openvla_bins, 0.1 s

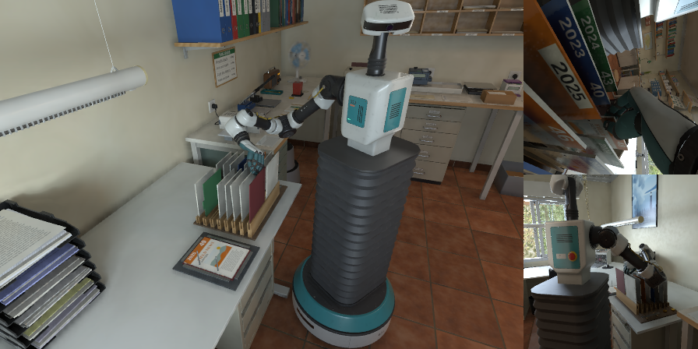R -32 -10 1241, -9 99 -7, 95 6 -32, 0, tips 15 40 124, 21 53 125, 4 53 125, -13 53 123, -28 51 109. Base. Camera 864, -4 -86 -51

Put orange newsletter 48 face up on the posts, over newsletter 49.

128 127 127 128 128 128 0 128 128 129 128 127 127 128 126 128 128 128 128 128 126 128 128 128 128
